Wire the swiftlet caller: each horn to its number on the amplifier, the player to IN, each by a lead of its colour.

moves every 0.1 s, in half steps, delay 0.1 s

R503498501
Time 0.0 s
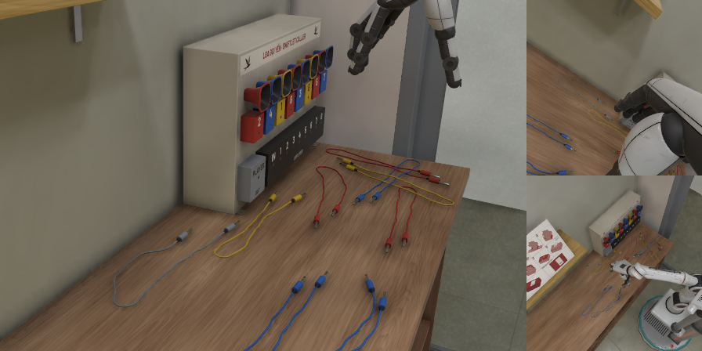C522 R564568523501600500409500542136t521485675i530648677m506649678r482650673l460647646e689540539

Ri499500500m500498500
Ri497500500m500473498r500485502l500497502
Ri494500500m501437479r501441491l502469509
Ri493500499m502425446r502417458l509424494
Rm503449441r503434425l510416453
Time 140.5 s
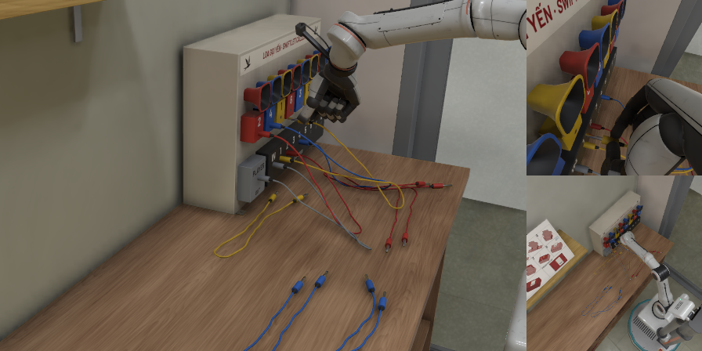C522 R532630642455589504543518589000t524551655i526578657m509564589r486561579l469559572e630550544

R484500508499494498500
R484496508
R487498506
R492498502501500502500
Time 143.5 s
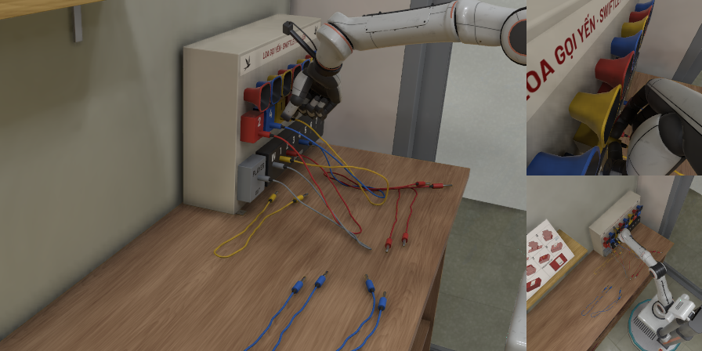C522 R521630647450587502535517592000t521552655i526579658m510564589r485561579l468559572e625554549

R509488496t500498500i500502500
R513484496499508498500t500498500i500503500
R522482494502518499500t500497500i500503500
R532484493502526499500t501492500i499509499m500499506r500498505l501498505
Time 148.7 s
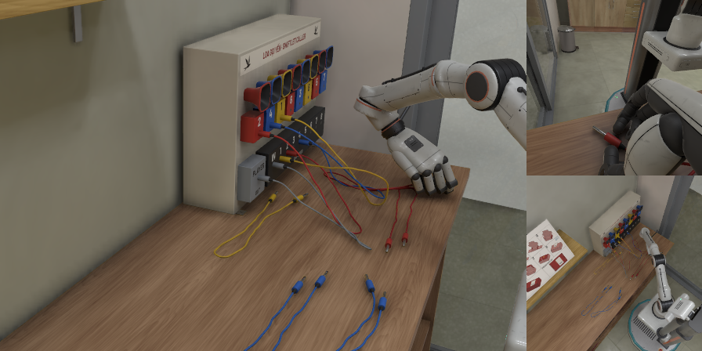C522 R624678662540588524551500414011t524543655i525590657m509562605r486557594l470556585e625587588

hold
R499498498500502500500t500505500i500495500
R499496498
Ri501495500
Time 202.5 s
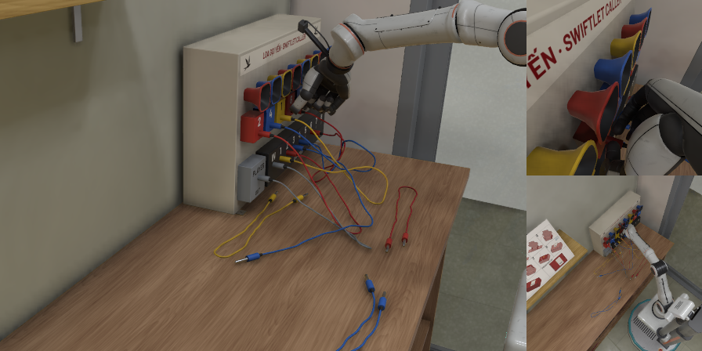C522 R528631662447585506534514593000t525552653i526582653m509562600r486557590l470556580e627555554

R523498491504504494500t499494502i499505503m500500503r500500503l501498504
R519496493502504495500t499492502i499506504m499502505r500500503l500498504
Rt498491503i498506504r500500503
Rt500497501i500501501m500500503r500500502l500501502
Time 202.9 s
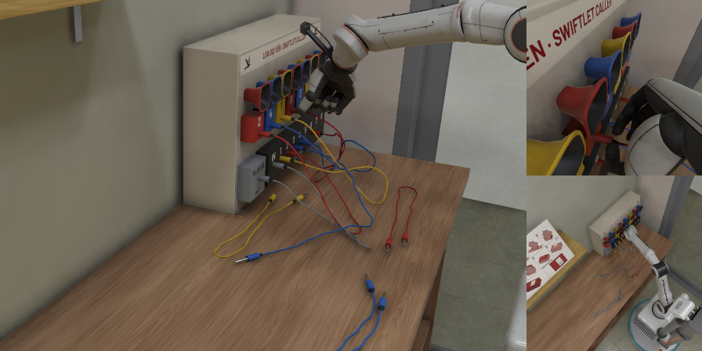C522 R532630661450586509537512592009t524545655i525588657m509563603r486557592l470555583e628554552

Rt500501500
Ri500499499m500499502
hold
R504500498t500504500i500496500
R507500497t500505500i500495500
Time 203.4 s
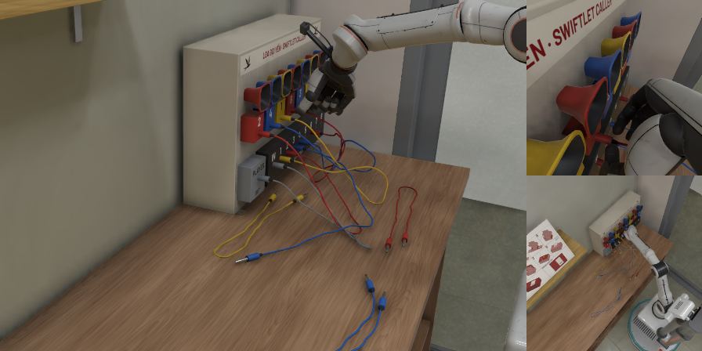C522 R532631661451587508536512592006t524547655i525587657m509562605r486557593l470556584e628554552

R508500494i500495500
R506498495t500503500i501494500
R503498496499500498500t500503500i501495500
R502498499t500503500i501494500
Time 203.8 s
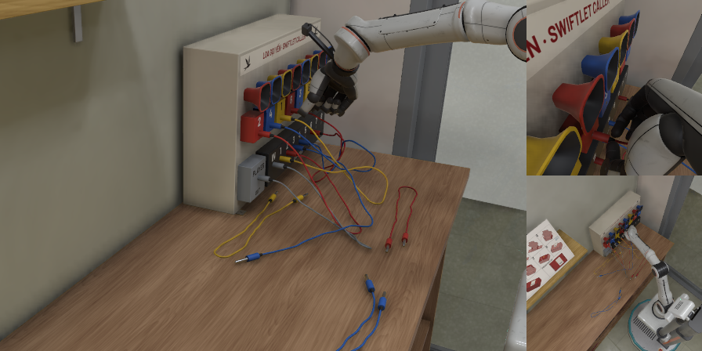C522 R533631661451587508537512592000t524552655i526580657m509562605r486557593l470556584e629554552

Rt500504499i500494499
R499498498t500504499i500500499
R495498498t501507496i501492495m500500499r500500499l500500499
R491498500t502515491i503484490m500500496r500500496l501500496
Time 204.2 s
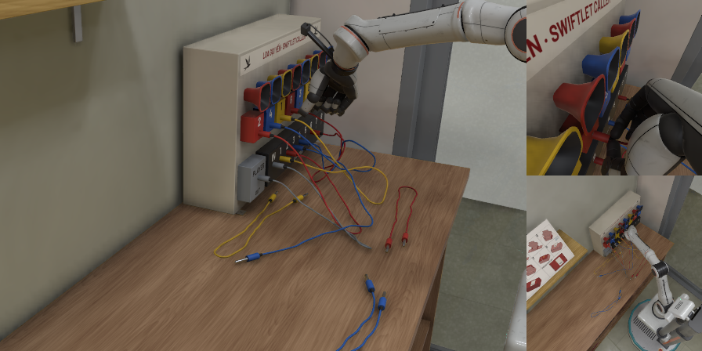C522 R532631661451587508537512592000t524554655i526579657m509562605r486557593l470556584e628554552

R492498502t504523487i505476485m500500495
R489496501m500500495r500500496l501501496
R487496502m500500495r500500496l501501496
R486496502i505476485m500500496r500500496
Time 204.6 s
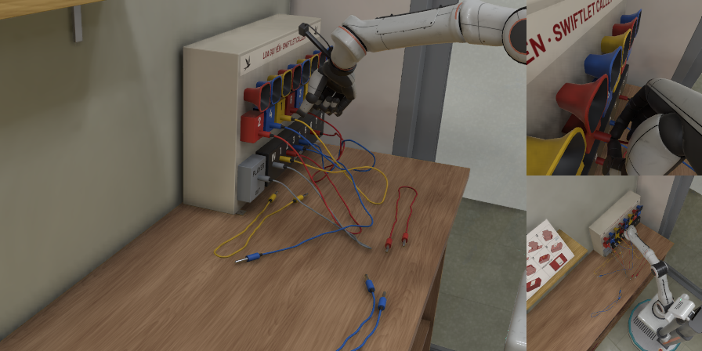C522 R532632661452587508537512592000t523555655i526577657m509562598r486557588l470557579e627555553

R484494503m500500496r500501496l500501497
R484494503m500500496r499501496l500501497
Rt505523487m500500496r499501496l500501497
Rm500500496r499501497l500501497
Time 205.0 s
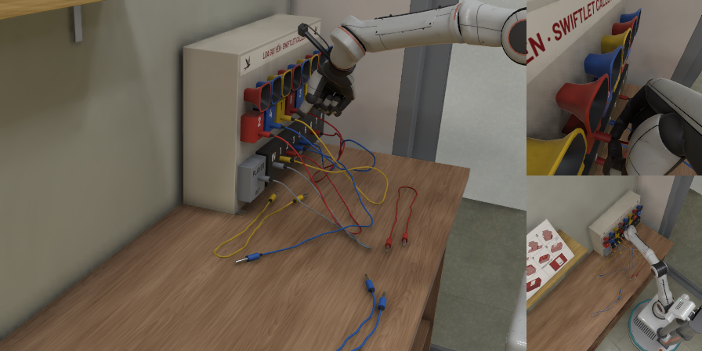C522 R532632661452587508538512592000t522555655i526577657m509562593r486558583l470558575e627555553

hold
Rm500501498r500501499l500501499
R491496500t505516491i504484490m500501502r500501502l500500501
R499498498500500500500t503502497i501499496m500500506r500497504l501498505
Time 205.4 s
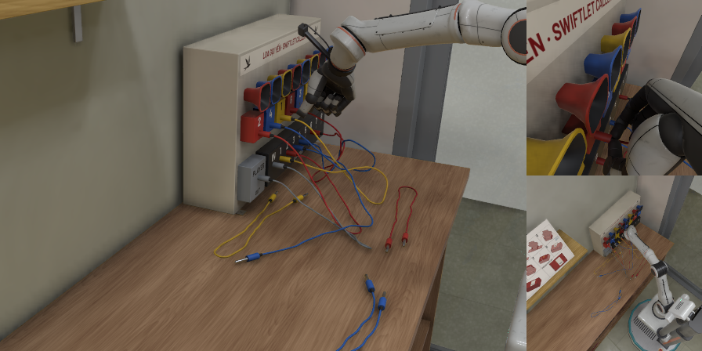C522 R532632661451587508537512592000t522555655i526577657m509563591r486559581l469559573e627555553

R501500497t502490501i499511499m500499512r500499508l501497509
R501498497t501488502i498513500m500499507r500499506l500498506
R504498498t501488501i498513502r500499505
R505498497t500496500i499505501m499500503r500500503l501500503
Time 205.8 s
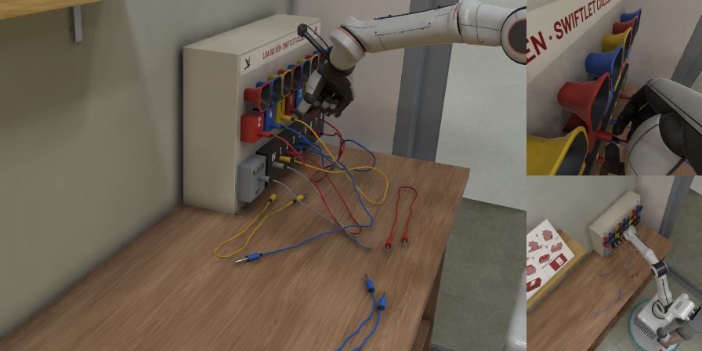C522 R531632661451587508538512592011t524543655i525590656m509562600r486556590l469556581e627555553

R507492497t500500499i500500501r500500503
R507486497i500498500m500500503r500501502
R511482495502492499500m500501503r500501502l500500501
R516478492502484499500
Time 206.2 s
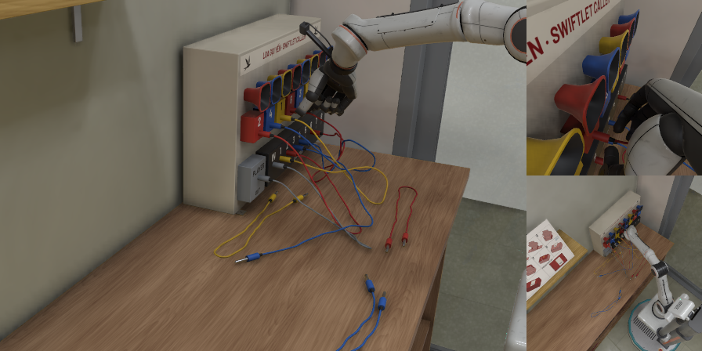C522 R533630660452587508536512593011t524543654i524590657m509561604r486557593l470556584e629553552

R525476483502476499500r500500501
R531478472502468499500
R538486464502466499500
R540494459503466501500
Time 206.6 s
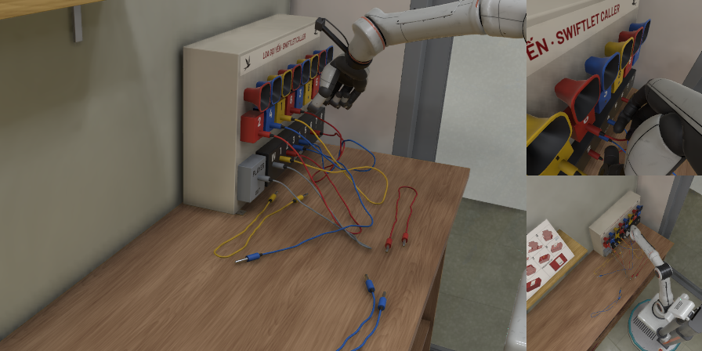C522 R539626655452588498515510598011t524543654i525590657m509562605r486557594l469556584e637548547

R542502453503464501500
R540508450502464499500
R540512445502464499500
R541518443500464500500
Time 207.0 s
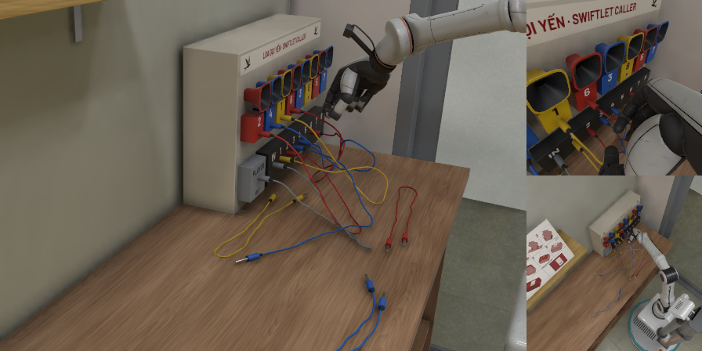C522 R548628643454588487487508599011t524543654i525590657m509562605r486557594l469556584e647544539

R543522442500464500500
R543524442500464500500
R541528438501464502500
R541530436501464502500
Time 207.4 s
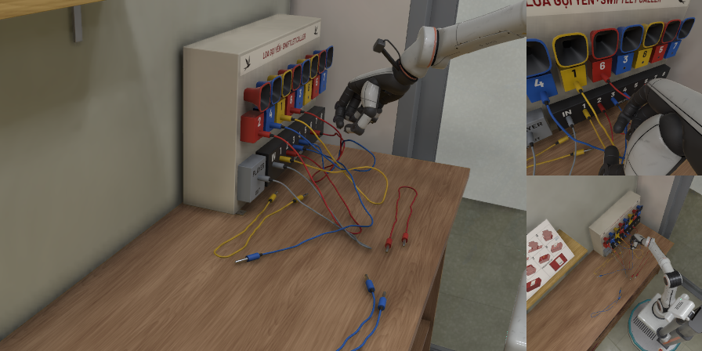C522 R557634630459588477461506592011t524543654i525590657m509562605r486557594l469556584e653542534

R541532436500464500500
R541534436500464500500
R538536435500464500500
R537538434498462501500
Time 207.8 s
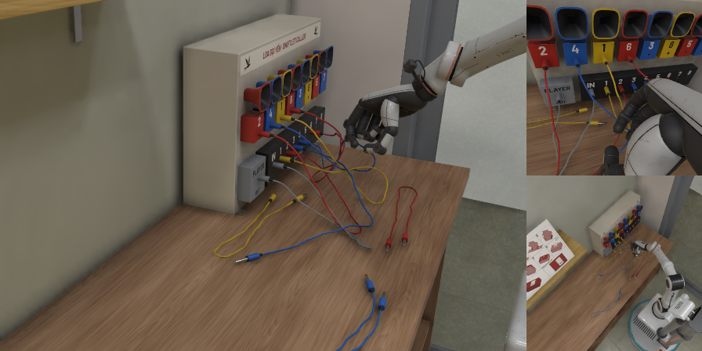C522 R566641616466589469439504579011t524543654i525590657m509562605r486557594l469556584e656541530

R539540433498462501500
R538542435499464503500
R536542436499464503500
R535544434498462501500
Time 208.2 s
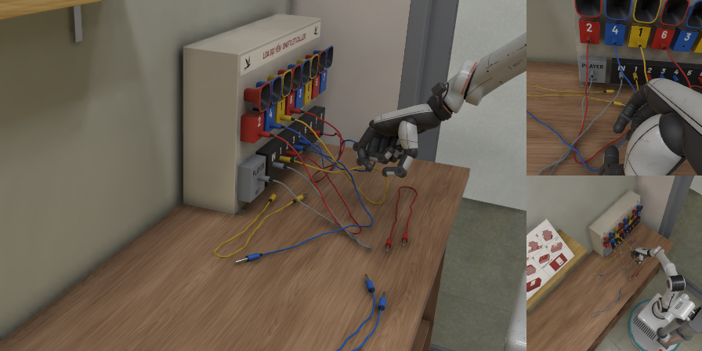C522 R575650601474589462420502559011t524543654i525590657m509562605r486557594l469556584e657541529

R535546434500462500500
R533548435498464501500
R530546442498464501500
R524544449498464501500
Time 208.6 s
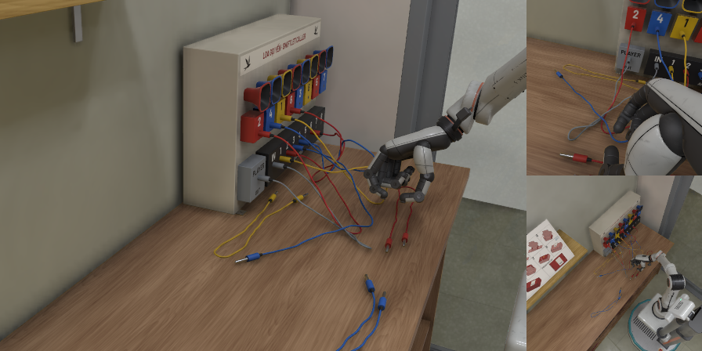C522 R583660588483589457407500536011t524543654i525590657m509562605r486557594l469556584e657542532

R515538462497470499500
R507526477497480499500
R504514489497488499500
hold
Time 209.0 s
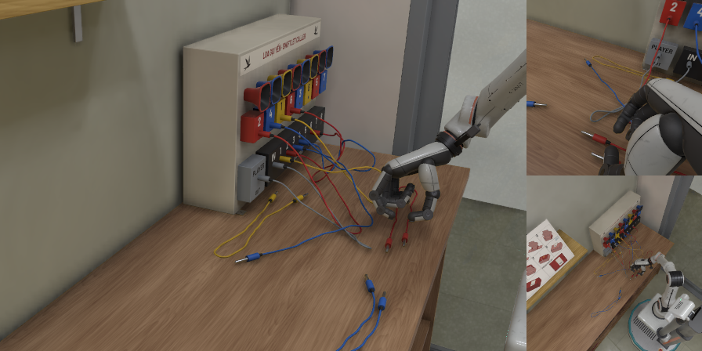C522 R585666582491589454402500520011t524543654i525590657m509562605r486557594l469556584e654543538

hold
hold
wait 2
R500502500
hold
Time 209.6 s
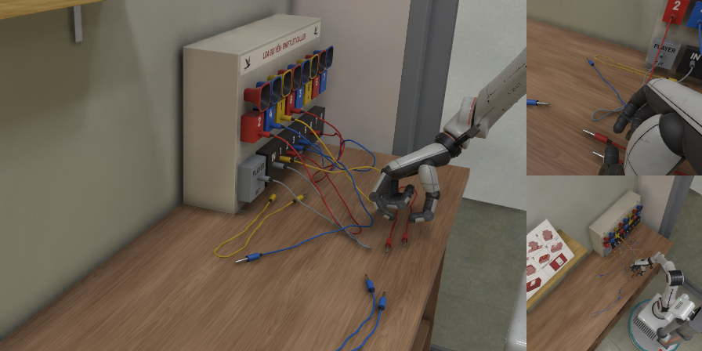C522 R585666582491588454402500520011t524543654i525590657m509562605r486557594l469556584e654543539

hold
hold
R488510488500498500500
R474522479501496502500
R471534476501494502500
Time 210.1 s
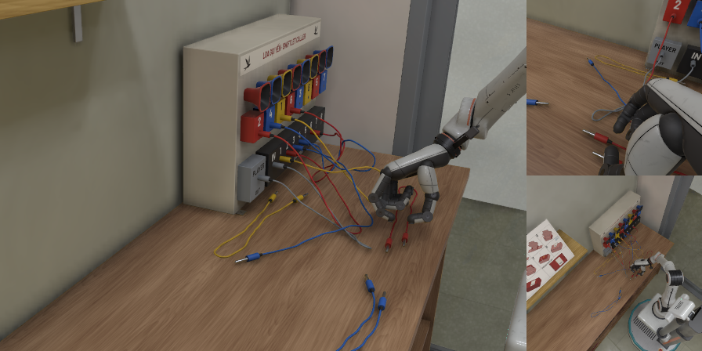C522 R583668580492588454402500518011t524543654i525590657m509562605r486557594l469556584e653543540

R474540479500494500500
R483538488
R494530496
R499516498
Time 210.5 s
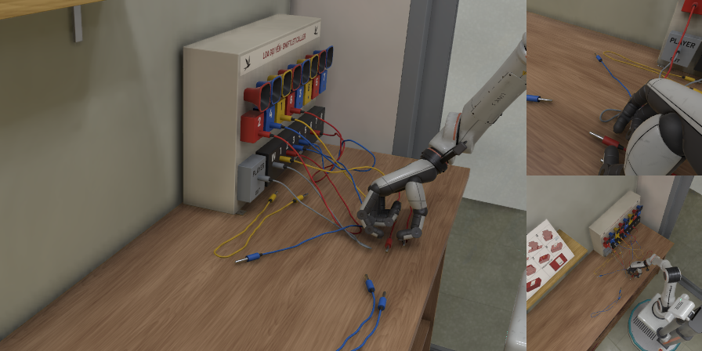C522 R579676577493588453401501515011t524543654i525590657m509562605r486557594l469556584e648546546

R502506499
hold
hold
Rt497498502
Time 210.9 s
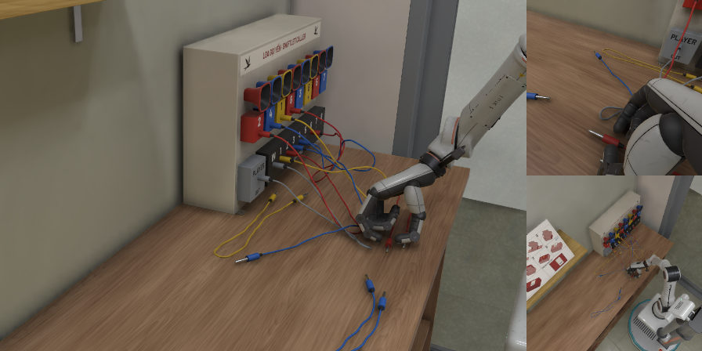C522 R579677577493588454401501515010t526544654i525590657m509562605r486557594l469556584e648545546

Rt498503501i501495500
R504502498
R502502499502498504500t499503501i501495500
R501502497t498502501i500495500
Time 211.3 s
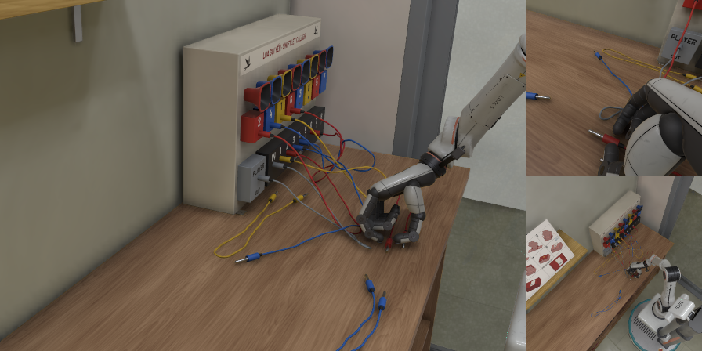C522 R579677577493588454401500515005t526548654i525586657m509562605r486557594l469556584e648545545

Rt498502501i500495500
R502502499t498502501i500495500
Rt499502501i501494500
Rt499503500i501494499
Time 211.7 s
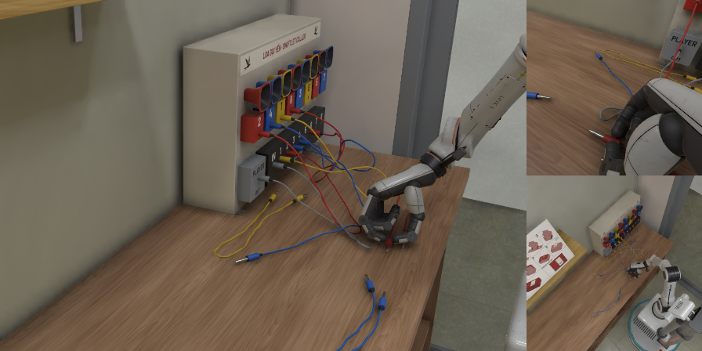C522 R579677577493589454401499515000t526551654i526581657m509562605r486557594l469556584e648545545

Rt499500499i500498498
Rt499503498i500497497m500500497r500500497l501500498
Rt500506496i501494496m500499495r500500496l501501496
Rm500500495r500500496
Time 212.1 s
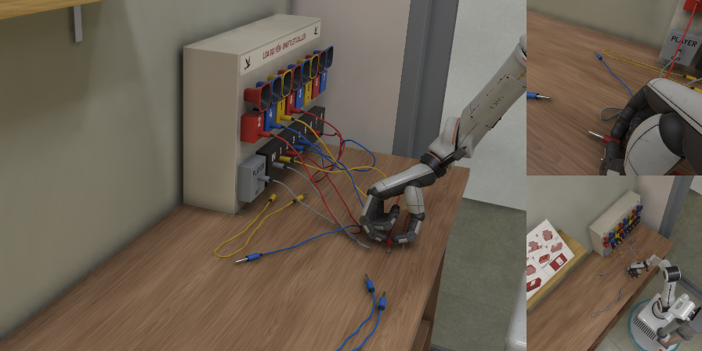C522 R579677577493589454401499515000t526551654i526579657m509562604r486557592l470556583e648545545

Rt500507497i502493497m500500495r500500496l501501496
R506494504500504500500t500510496i502491495m500500496r500500496l501501497
R515482513500512500500i501490495m500500496r500501496l500501497
R524468533500522500500t501508496i501492496m500500496r500501496l500501497
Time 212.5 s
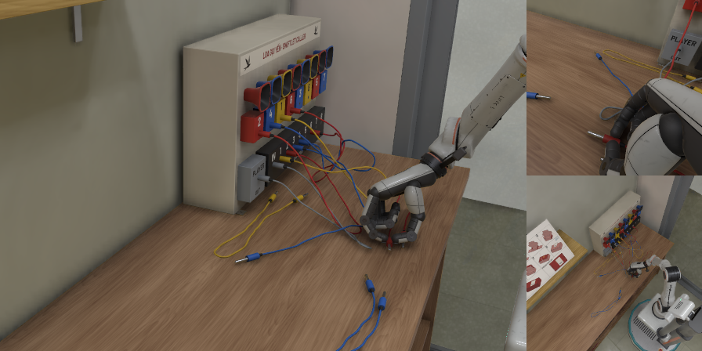C522 R579676577492589454401500517000t525552654i527579656m509562597r486557587l470557578e650545544

R535460559499530498500t501507497i501493497m500500496r500501496l500501497
R540460579499532498500t501509496i501492496m500500496r499501496l500501497
R539464592499532498500t501510496i501491496m500501496l500501497
R537468595499530498500t501510495i502491495m500501497r499502498
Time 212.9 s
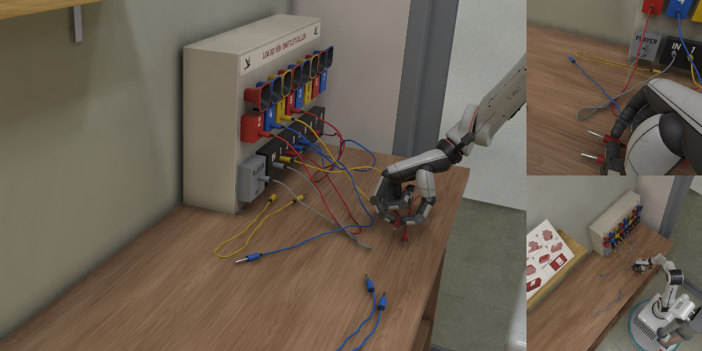C522 R586668592482588457408500539000t525552654i526579657m509562592r486558582l469559574e655543540

R533470597499530498500m500502498r500502498
R529470597501530497500m500501499l500500499
R525470599501530497500
R523470600501532497500
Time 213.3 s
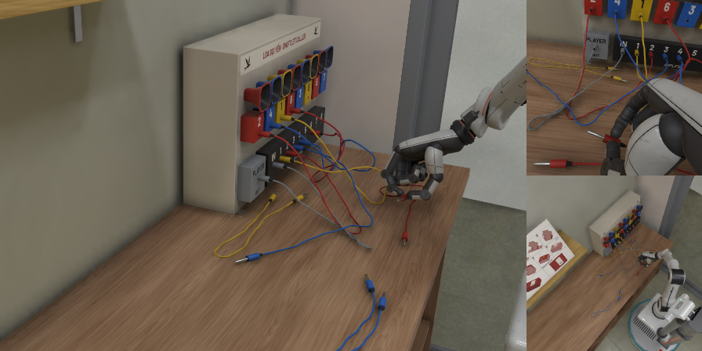C522 R592662614473588461419502559000t525552654i526579657m509564589r486560580l469560572e657544544

R519472600501532497500
R514470600501532497500
R510470599501534497500
R503468598502536499500
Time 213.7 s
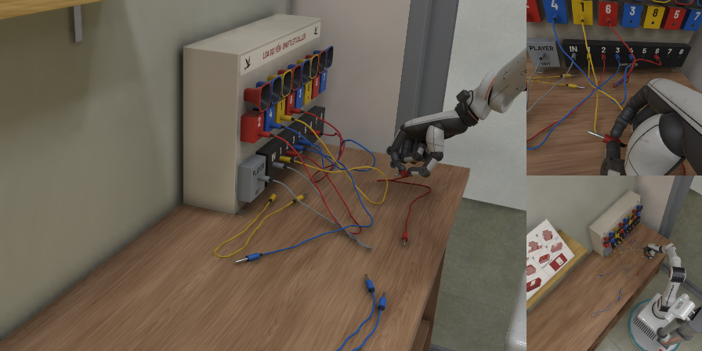C522 R596656636466588467436504576000t525552654i526579657m509564589r486560580l469559572e657546549

R496468597502538499500
R489468594502538499500
R482470588503538496500
R474472581503538496500
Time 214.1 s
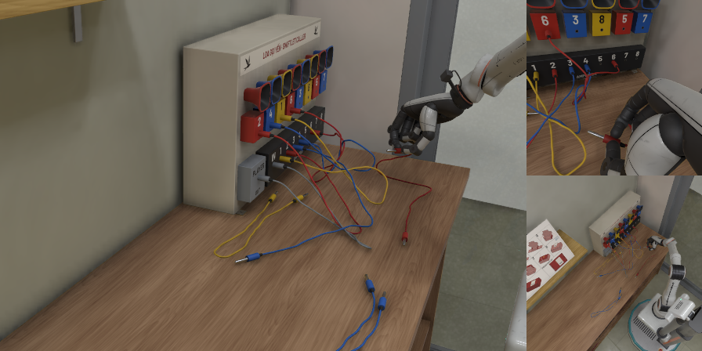C522 R594649658459588477459505591000t525552654i526579657m509564589r486560580l469559572e655548554

R466474574502538499500
R459476566502538499500
R453480556502534499500t502510495r499501500
R448484545502532499500
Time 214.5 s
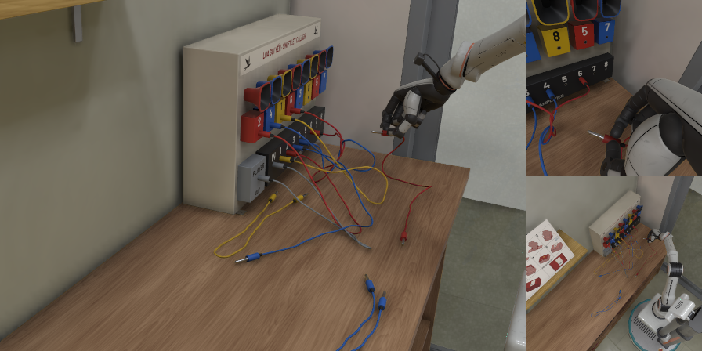C522 R587645674456589487486507599000t525552654i526579657m509564589r486560579l469559572e651550558

R447492537502530499500
R441496530502530499500
R437504526502528499500
R431510522502528499500
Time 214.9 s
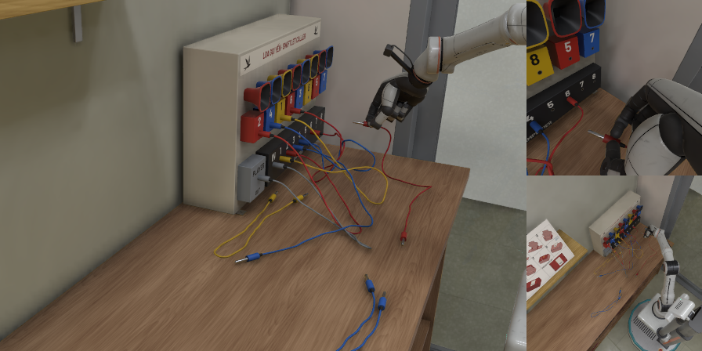C522 R575644683454589497509507599000t525552654i526579657m509564589r485561580l468559572e643554562

R431520518500528500500
R427540515500526500500
R428558512500522500500
R441560511502518499500
